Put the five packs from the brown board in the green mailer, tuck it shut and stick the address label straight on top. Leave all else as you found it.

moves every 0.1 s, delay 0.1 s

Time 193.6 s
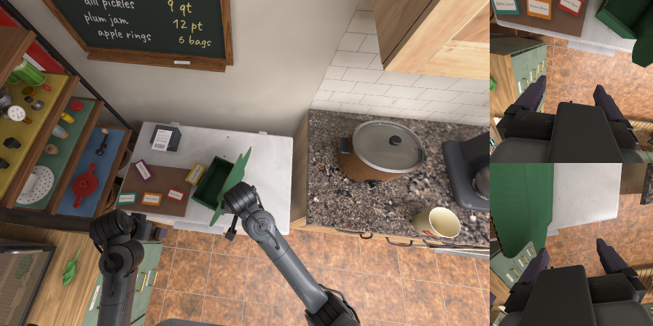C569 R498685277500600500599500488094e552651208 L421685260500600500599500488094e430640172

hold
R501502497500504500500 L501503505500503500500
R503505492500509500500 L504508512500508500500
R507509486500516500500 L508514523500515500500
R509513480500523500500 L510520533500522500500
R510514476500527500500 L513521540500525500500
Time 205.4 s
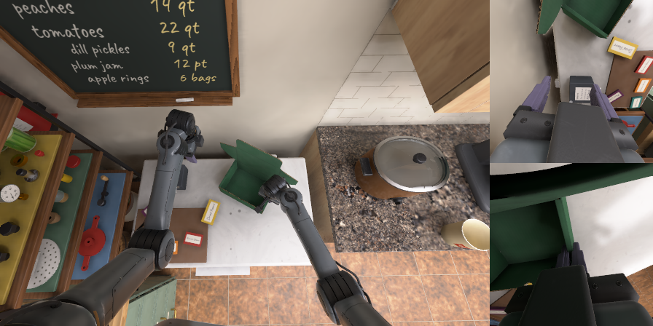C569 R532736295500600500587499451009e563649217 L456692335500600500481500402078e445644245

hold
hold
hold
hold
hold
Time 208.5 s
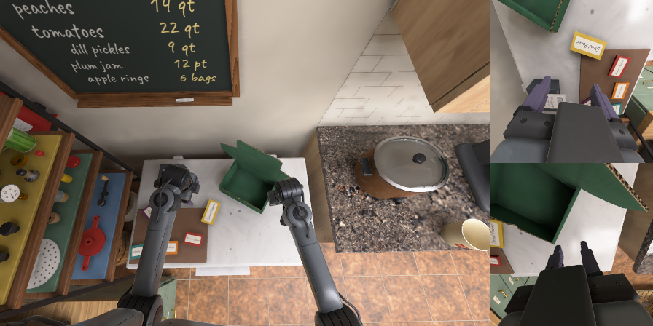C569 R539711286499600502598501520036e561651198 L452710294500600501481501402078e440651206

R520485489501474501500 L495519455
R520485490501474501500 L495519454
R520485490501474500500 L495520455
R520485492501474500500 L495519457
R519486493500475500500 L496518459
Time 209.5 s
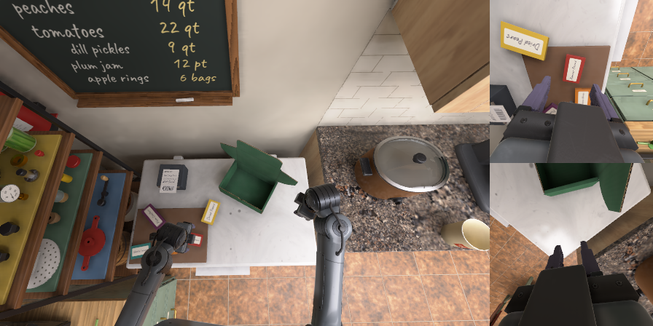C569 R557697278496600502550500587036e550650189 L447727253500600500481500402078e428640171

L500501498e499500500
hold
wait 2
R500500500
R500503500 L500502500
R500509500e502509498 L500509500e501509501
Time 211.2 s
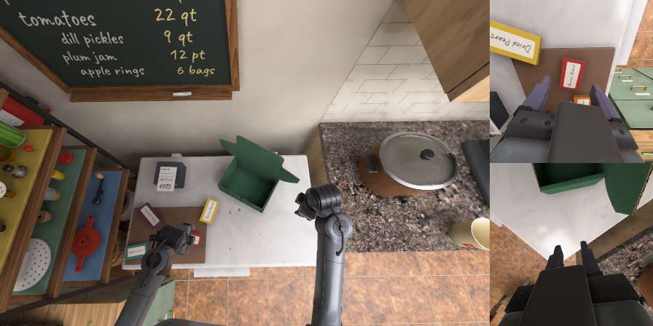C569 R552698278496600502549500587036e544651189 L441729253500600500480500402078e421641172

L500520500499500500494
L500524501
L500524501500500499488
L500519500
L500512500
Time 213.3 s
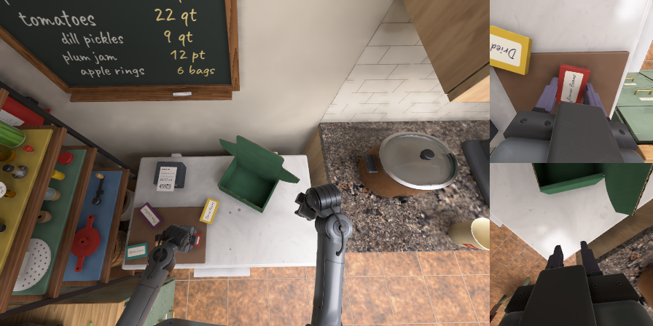C569 R552698278496600502549500587036e544651189 L441741254500600500480500402051e421643176

L522466518500505500500
L530468527500506500500
L534476532500505500500
L536483534500505500500
L537486535500505500500
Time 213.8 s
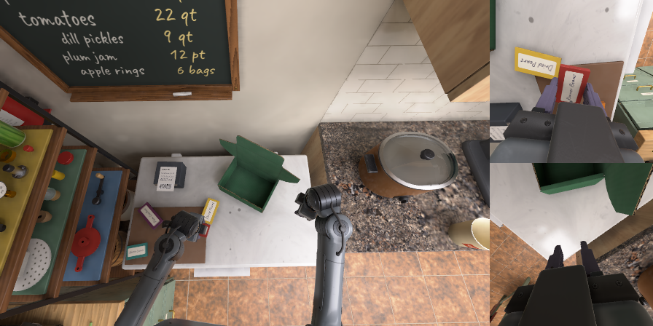C569 R552698278496600502549500587036e544651189 L454724265500600500473500404051e421646184

L538489536500505500500
L538491536500505500500
L538493536500505500500
L538494536500505499500
L538494537500505499500
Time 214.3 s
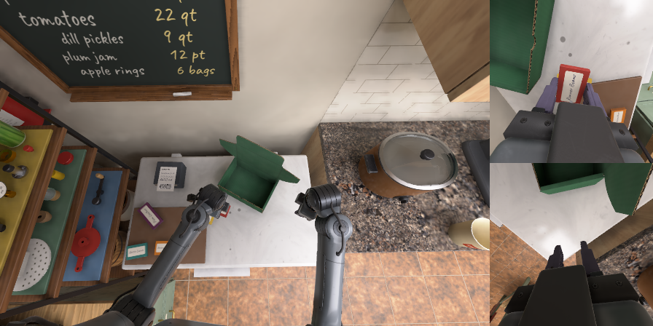C569 R552698278496600502549500587036e544651189 L476719285500600500463500407051e430652207

L538495537500505500500
L537496536500505500500
L535497534500505500500
L530497529500504500500
L524497524501503499500
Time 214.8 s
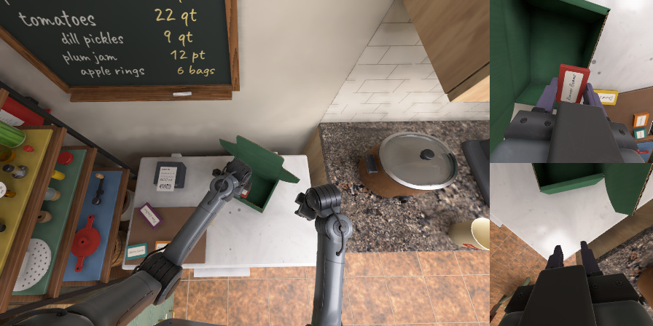C569 R552698278496600502549500587036e544651189 L496717304500600499454499411051e445650231

L516499516501503499500
L509500509
L504499504
L501499501
hold
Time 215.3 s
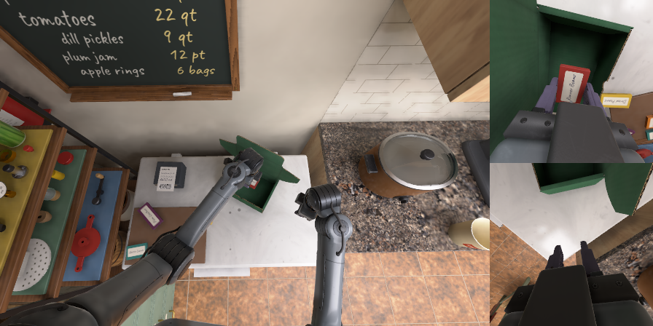C569 R552698278496600502549500587036e544651189 L505716312500600500451500413051e452646240

hold
L500508501
L500517501
L501526501
L501534501500501500500
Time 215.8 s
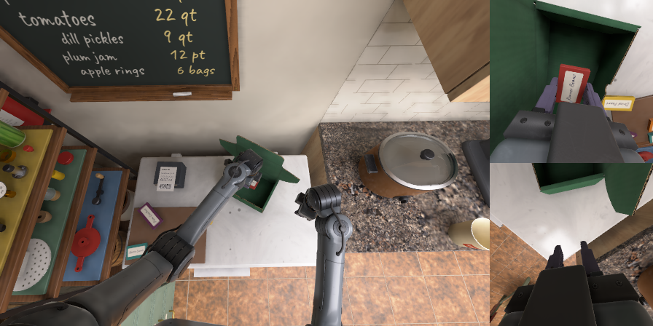C569 R552698278496600502549500587036e544651189 L505721313500600500451500413051e452646242

L501538501
L500538501
L500531500
L500523500
L500515500
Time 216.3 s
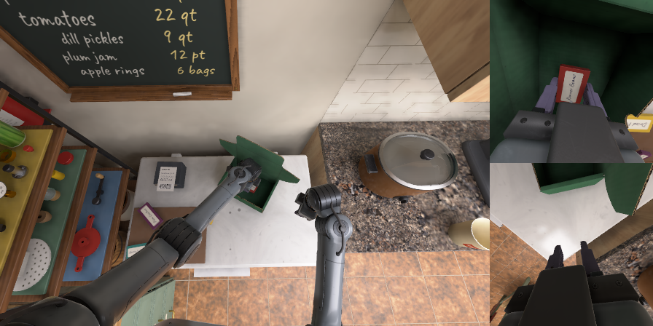C569 R552698278496600502549500587036e544651189 L505740313500600500450500413051e457641250

L500509500500500500512
hold
hold
hold
hold
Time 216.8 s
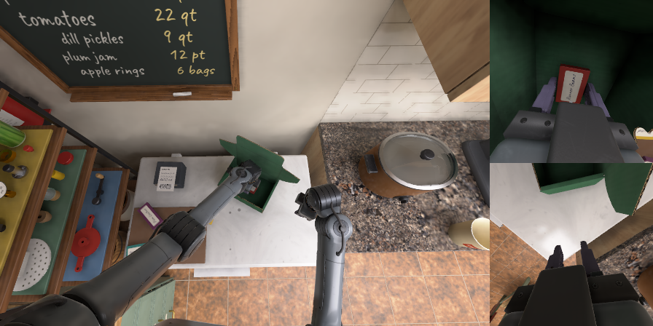C569 R552698278496600502549500587036e544651189 L505744313500600500450500413063e460638253

hold
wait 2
L500491500
L499480501e489513481
L493468506502500498500
L486460510504500496500
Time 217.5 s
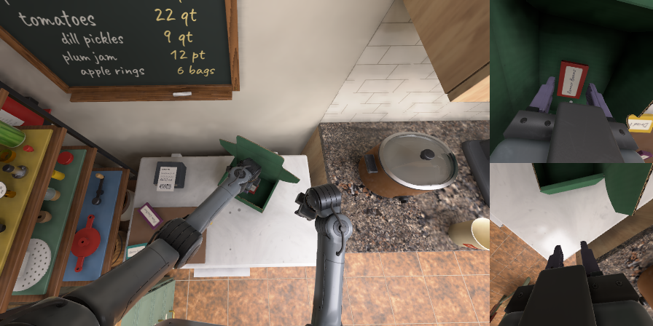C569 R552698278495600502549501587036e544651189 L505737313501600500450500413063e457641249

L477458510504500496500
L471461504504500496500
L464473493504499496500
R500500499 L458485483504499497504
L458496475503497497500
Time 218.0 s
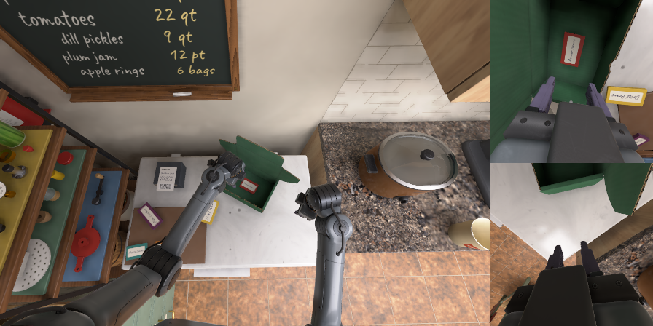C569 R552698278495600502549501587036e544651189 L489718314509599508451512413063e444650233

L460505471502495497507
L463511467501493497500
L463514466501492497509
L465515466500492498500e494497457
L466515465499492499500
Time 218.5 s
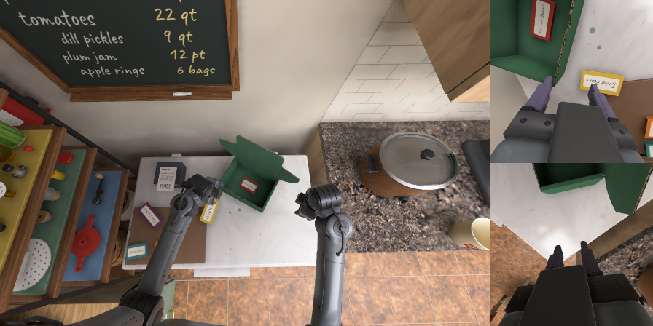C569 R552698278495600502549501587036e544651189 L467722297513598513462517409072e434653208

L467515465499492499500
L466516465499492500505
L466514464498492500500
L465513463497492501500
L465511463496492502500
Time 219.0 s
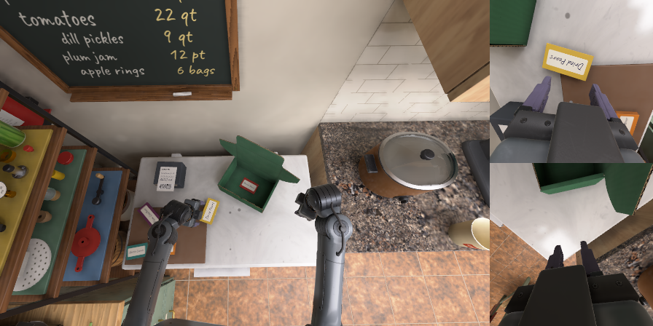C569 R552698278495600502549501587036e544651189 L448730278512599512477515404077e432649188

L465508463496492502504e504490475
L464505463496492502500e507490476
L464503463495492503500e504490478
L463498465495492504500e504490481
L465495467496492504500
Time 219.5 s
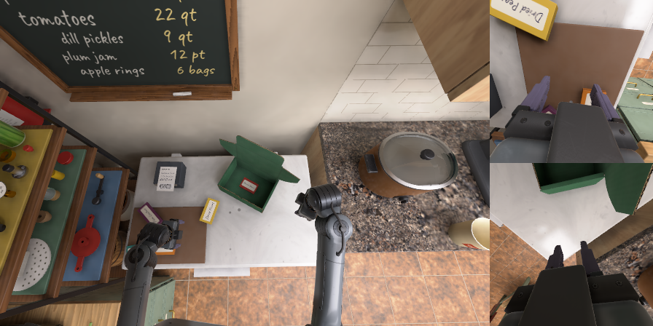C569 R552698278496600502549501587036e544651189 L430733259507600506491507401081e434643174

L471492473496494503500
L476491480497496503500
L484493488498498502500
L491496492498499501500
L496498497
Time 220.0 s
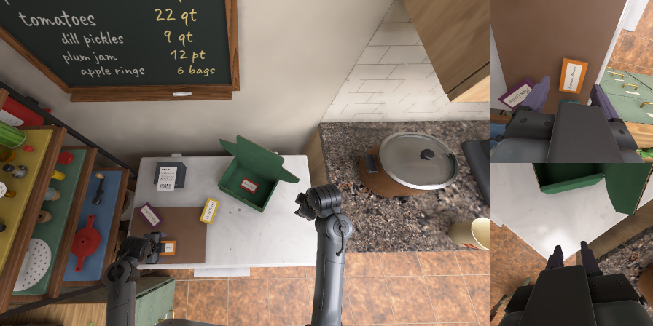C569 R552698278496600502549501587036e544651189 L414730245501600500501500400081e437639167

hold
L500500500
hold
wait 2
L500510500
L500520501500500500496
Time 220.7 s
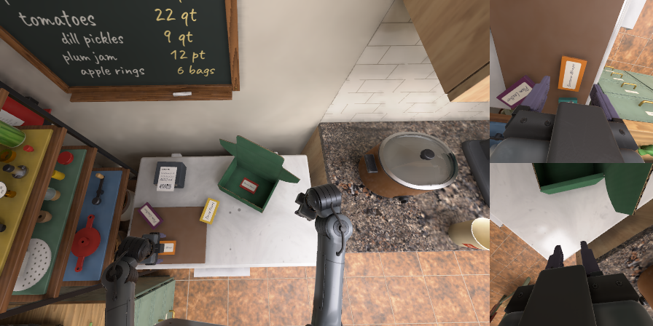C569 R552698278496600502549500587036e544651189 L414729245500600500501500400081e437639167

L500524501
L501524501500500500489
L501519500
L500511500e498502503
L500505499
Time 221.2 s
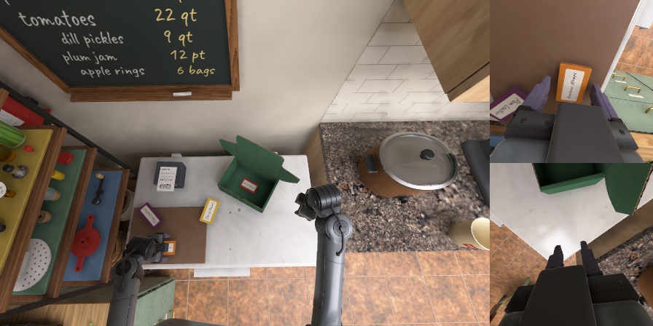C569 R552698278496600502549500587036e544651189 L414741245500600499501499400071e430641170

hold
L500500500
L500500501500500500478
hold
L500500500
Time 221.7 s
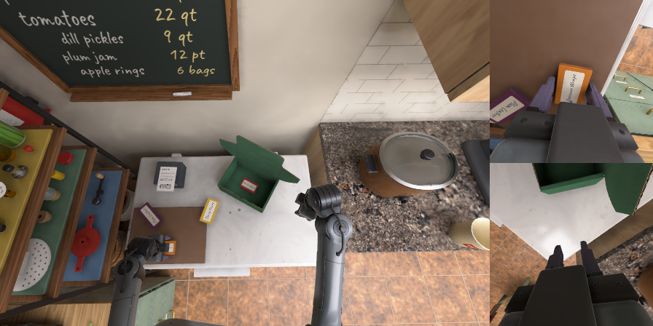C569 R552698278496600502549500587036e544651189 L414742245500600499501499400056e430641171

hold
L500500500500500500492
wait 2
L500492500
L502483502500501500500
L511474509500503501500
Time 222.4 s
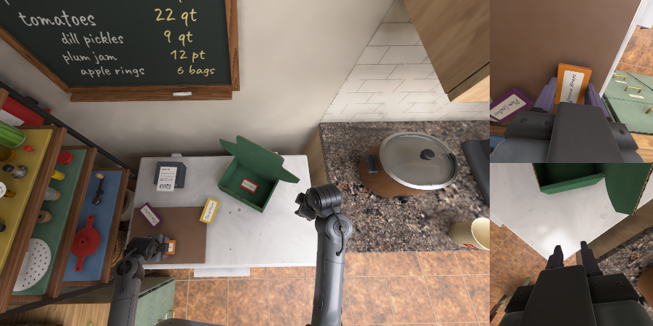C569 R552698278496600502549500587036e544651189 L414740246500600500501500400055e431641170

L521469518500505502500
L529473525500506502500
L534479529500506501500
L536484530500507501500
L537488529500507501500
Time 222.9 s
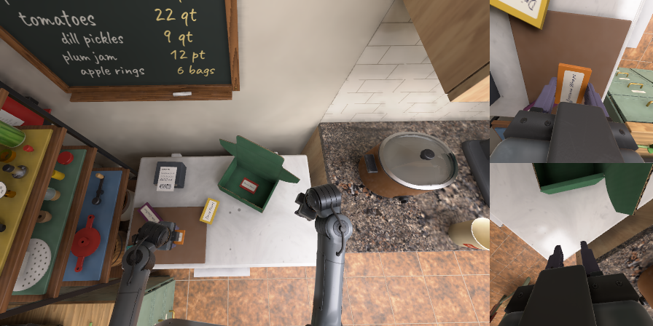C569 R552698278496600502549500587036e544651189 L427727256498600500492500400055e427641171

L538490529500506501500
L539491530499506501500
L539492530499506500500
L539493530500506500500
L540494529500506500500
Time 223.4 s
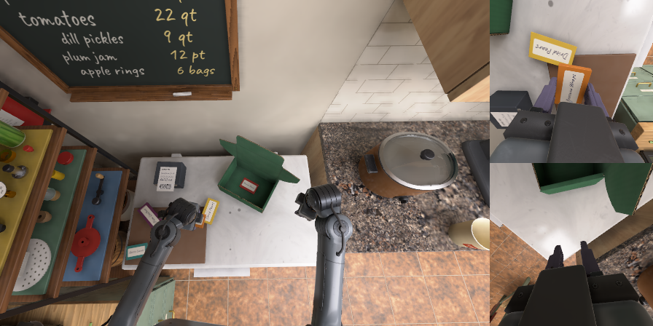C569 R552698278496600502549500587036e544651189 L450721274495600500478499402055e421648189

L539494530500507500500
L540495530500507499500
L541496530499506499500
L541496529499506499500
L540496529500506498500
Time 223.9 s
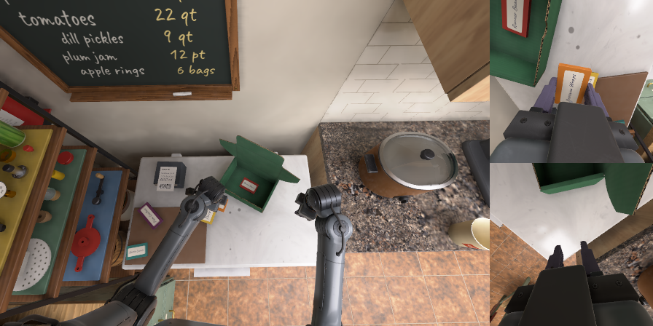C569 R552698278496600502549500587036e544651189 L473718290495600499466498406055e429652211

L540496529500506498500
L540497529500506498500
L539497529501506498500
L536497526501506498500
L531498521500505499500
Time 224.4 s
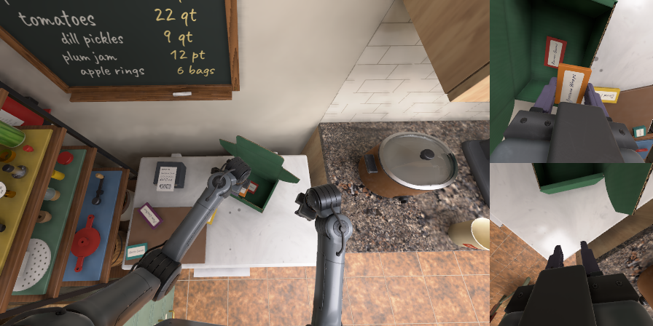C569 R552698278496600502549500587036e544651189 L495716306498600500455499410055e443650231

L525498517500504499500
L516498512
L509499506500501499500
L504500502
L501500501
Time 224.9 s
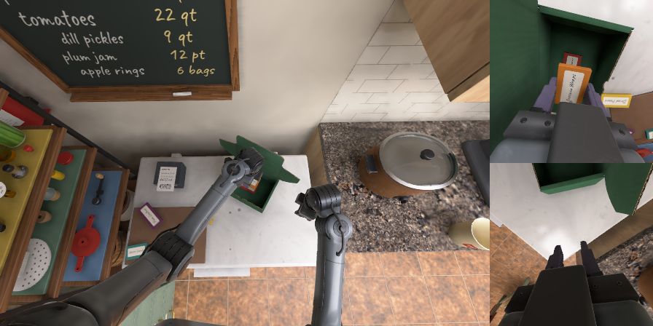C569 R552698278496600502549500587036e544651189 L505716313500600499451499413055e452646242

hold
hold
L500510499
L499522499
L499534500
L500540501
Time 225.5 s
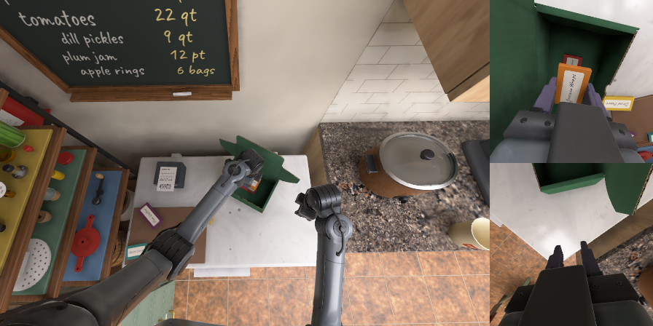C569 R552698278496600502549500587036e544651189 L505721312500600499451499413055e452645243

L500539500e510492511
L500533500
L500522500
L500512500501500500512
hold
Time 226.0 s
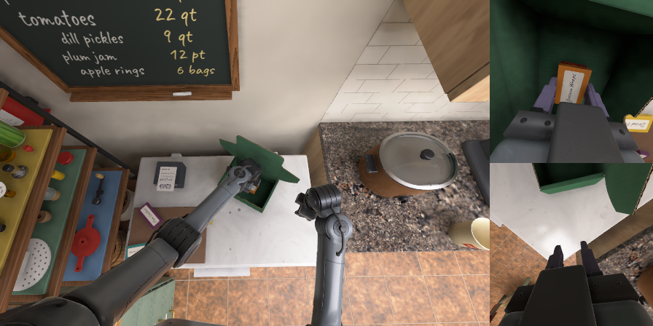C569 R552698278496600502549500587036e544651189 L505740313500600499451499413055e457640250

hold
hold
hold
hold
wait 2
L500491500
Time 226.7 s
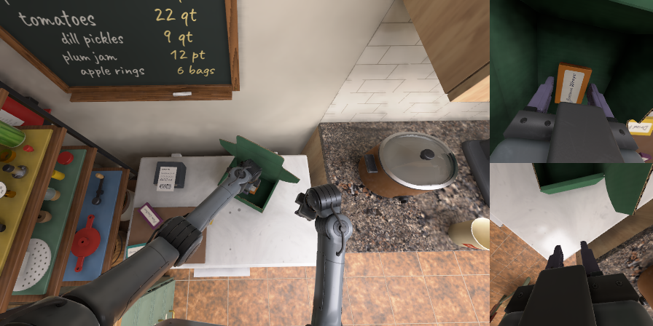C569 R552698278496600502549500587036e544651189 L505741313500600500451500413067e457640251

L498481501500501500500
L490471502500502500500
L481463504500503500500
L471462503500504500500
L466465500499504500500
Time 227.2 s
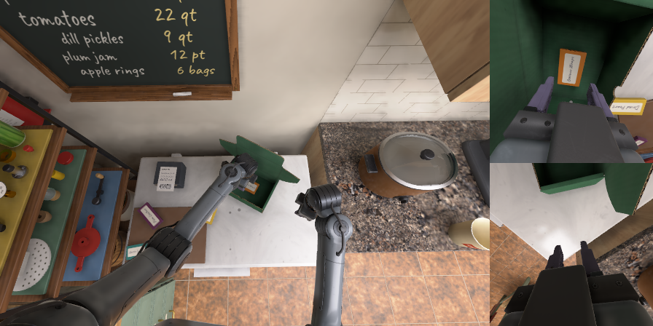C569 R552698278495600502549501587036e544651189 L499726314500600500447501415067e450645244

L460472496499504500500
L456480492500504500503
L453488488500504501500
L452494486499504501504
L452499485499504500500
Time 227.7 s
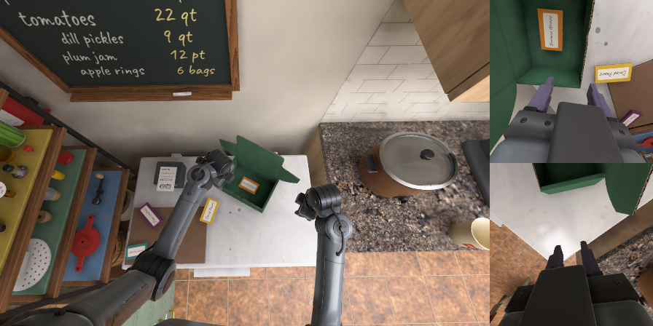C569 R552698278495600502549501587036e544651189 L476714310500600500441500419067e440651230

L453504484500505500506
L453507482500505500500
L454508482499504500500
L455510482499504501500
L456512482500504501504
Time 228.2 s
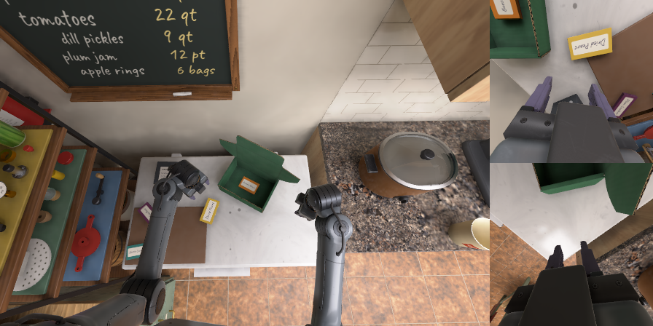C569 R552698278495600502549501587036e544651189 L450717301501600500434500425073e435653216

L455513481500504500500
L456513481500503500500
L456512482500502500500e493499483
L455512482500501500503
L455512481
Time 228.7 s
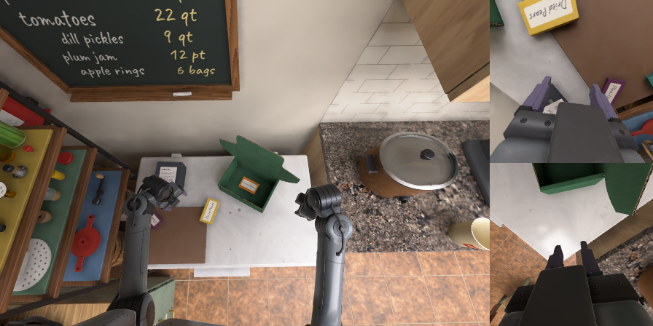C569 R552698278495600502549501587036e544651189 L424724291500600500430500429080e429652207

L455511482
L456509483
L459507485
L465505487
L472502490
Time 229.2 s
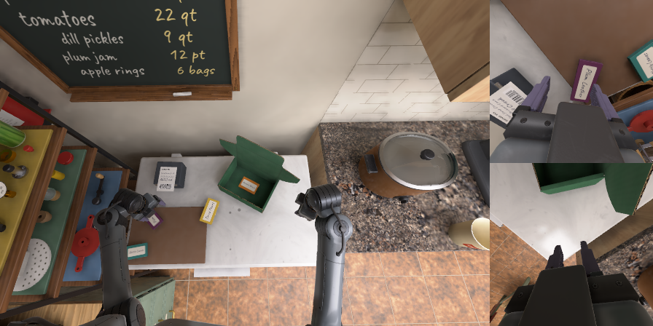C569 R552698278495600502549500587036e544651189 L400729282501600500430500429080e424652203

L481501494
L489501496
L495500498
hold
hold
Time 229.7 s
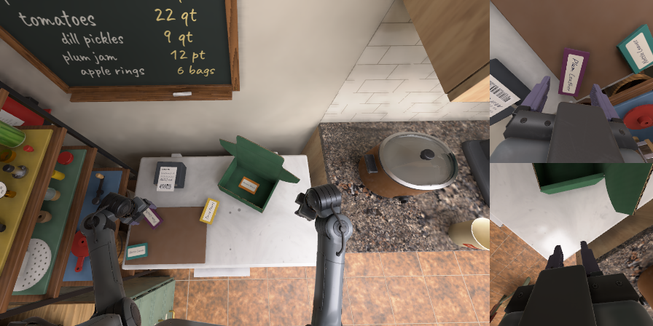C569 R552698278496600502549500587036e544651189 L393729279500600500430500429080e422651203

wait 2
L500510500
L500520500500500500495e488498497
L500524499e487497498
L501524500500500500489e487497500
L499519500e490498501
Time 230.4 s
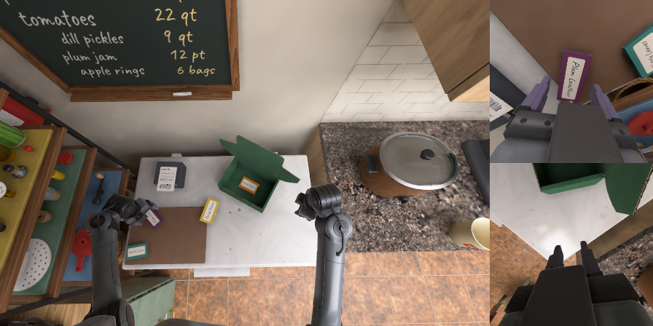C569 R552698278496600502549501587036e544651189 L393735279500600499430500429080e417650203

L499511500
hold
L500501500
L500500500501500501478
L500500500
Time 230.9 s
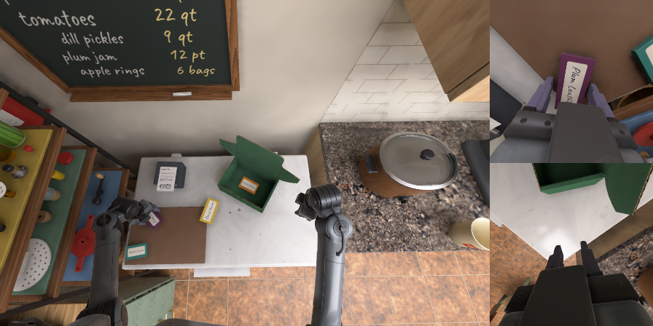C569 R552698278496600502549500587036e544651189 L393742279500600499430500429069e414650204

L500500500500500500500
hold
L500500500500500500492
hold
hold
L500491500
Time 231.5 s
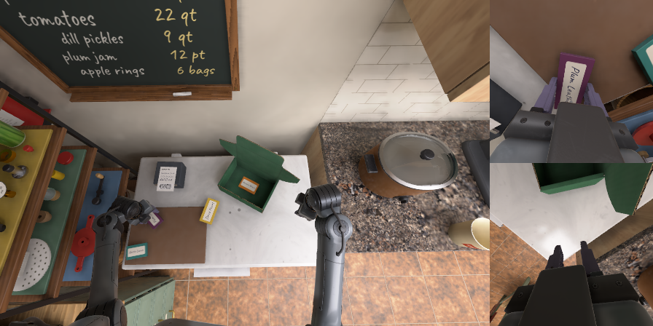C569 R552698278496600502549500587036e544651189 L393742279500600500430500429054e414650203

L503482501
L514473505500499500500
L528468509500497500500
L539472512499497500500
L544479514499497499500
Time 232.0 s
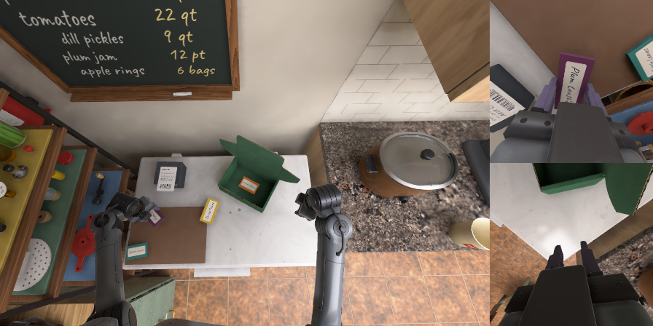C569 R552698278496600502549500587036e544651189 L399731281500600500431500428054e422651201

L546484515500497499500
L547487514500497500500
L548489514500497500500
L549491515500497500500
L549492515500496500500
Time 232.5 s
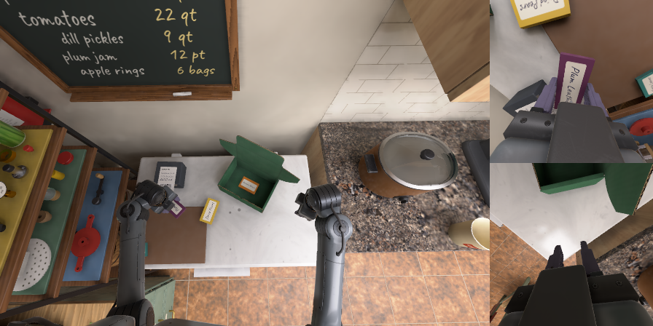C569 R552698278496600502549500587036e544651189 L425722288500600500435500424054e430652203

L548493515500497500500
L548494515500497499500
L548495515500497499500
L549496515500497500500
L549496515500497500500
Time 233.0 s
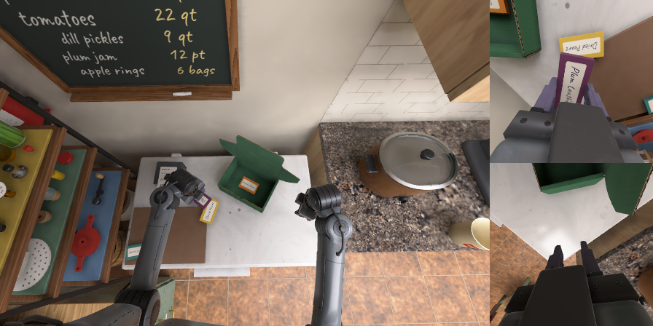C569 R552698278496600502549500587036e544651189 L452718297500600500440500420054e432653211

L548496515500497499500
L549497515500497499500
L549497515500497500500
L549497515500497500500
L547498515501497500500
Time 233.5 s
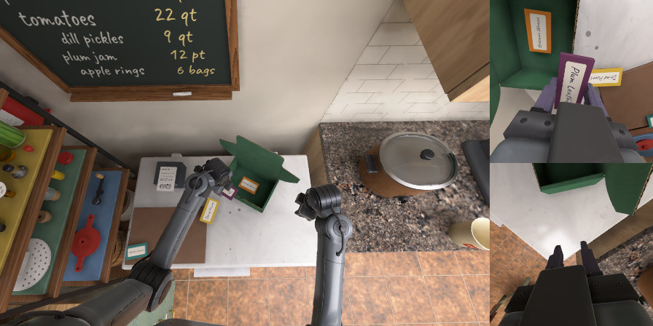C569 R552698278496600502549500587036e544651189 L477717304500600499445499417054e439651226

L545499514501497500500
L538499512500498499500
L530499509500498499500
L520499506
L512499503
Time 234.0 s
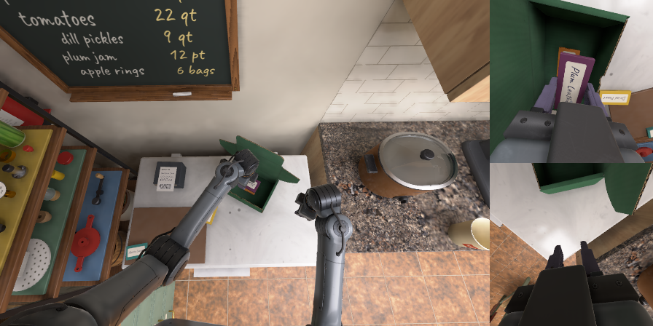C569 R552698278496600502549500587036e544651189 L502716311500600500450500413054e449647240

hold
L501500500
hold
hold
L500509500
L499519500e502499502
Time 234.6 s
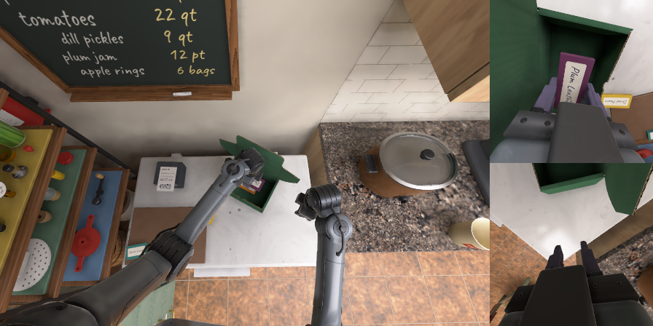C569 R552698278496600502549500587036e544651189 L505716312500600500450500413054e451646242

L499530500
L500537499
L500535500
L500528500500499500500
L500518500
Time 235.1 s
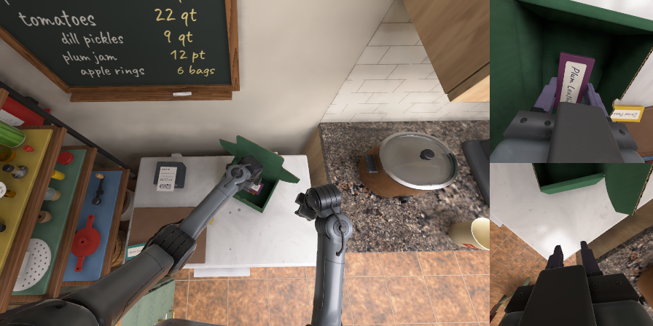C569 R552698278496600502549500587036e544651189 L505732312500600500450500413054e454643247

L500510500500500500512
L500504500
hold
hold
hold
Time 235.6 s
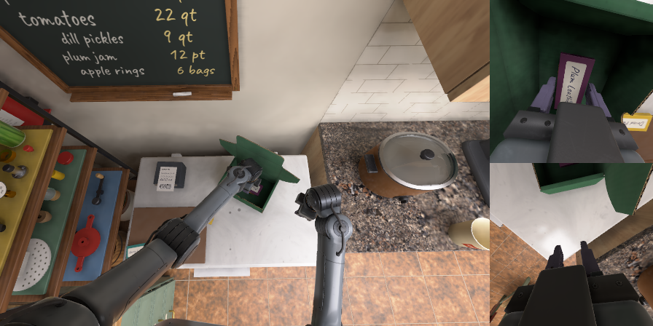C569 R552698278496600502549500587036e544651189 L505738312500600499451499413066e456641250

hold
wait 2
L500490500
L499480500501498500500
L495473500503490500500
L490468499505481501500
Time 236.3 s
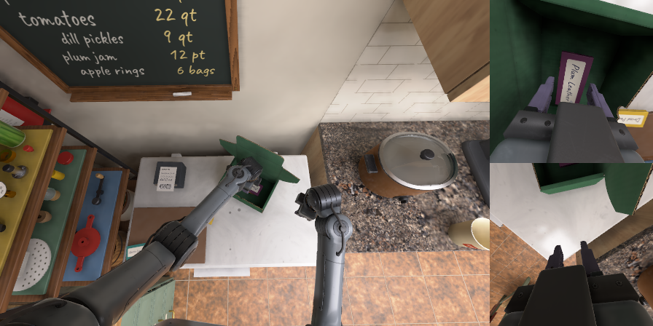C569 R552698278496600502549500587036e544651189 L505733312500600500452500412066e454643247

L487468497507475502500
L484471495507474501500
L480475492506474500500
L476480488505473500505
L473488484504473500500
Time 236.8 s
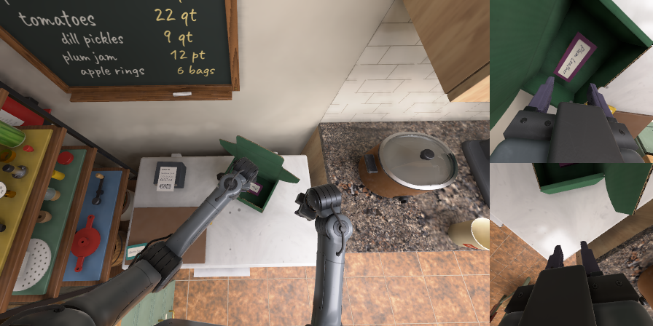C569 R552698278495600502549501587036e544651189 L497717310496599511494511401066e442649235

L471495482504474500508
L470502481503473500500
L471508481502473500511
L472512481501473500500
L473514480501473500504
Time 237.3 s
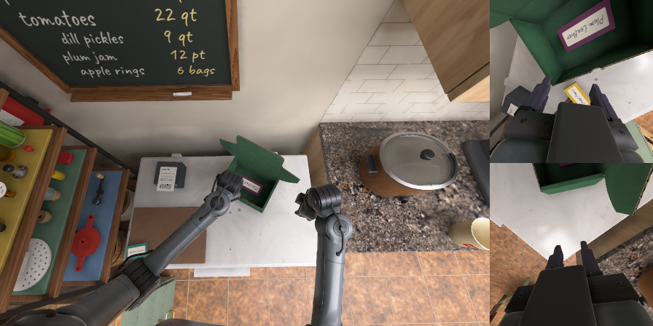C569 R552698278495600502549501587036e544651189 L481715300490599514544517412077e428652225

L474516480500474500500
L475517480499474500503
L476517481499474500500
L478517482498476501500
L481515485498480501500
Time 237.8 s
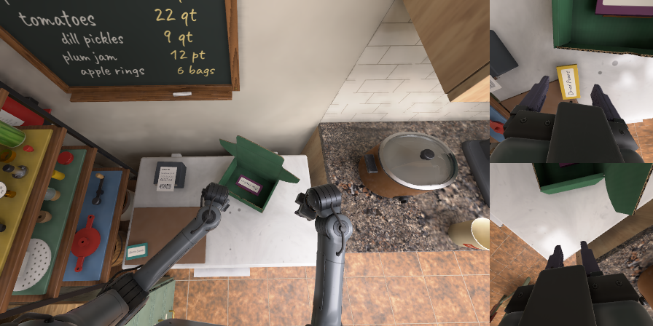C569 R552698278496600502549501587036e544651189 L467724290485599508582517445084e423652216

L486512488499484501500e506501493
L490508491499489501500
L495504495499494501500
L497502499
L499501500500499500500
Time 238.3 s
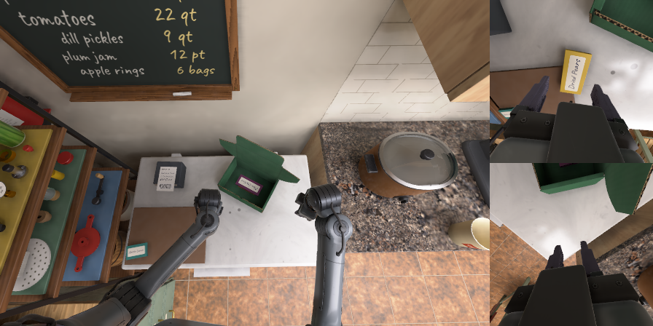C569 R552698278496600502549500587036e544651189 L460729283482598500593517468084e425652212

hold
hold
L499509501
L499519501500500500494
L500524500
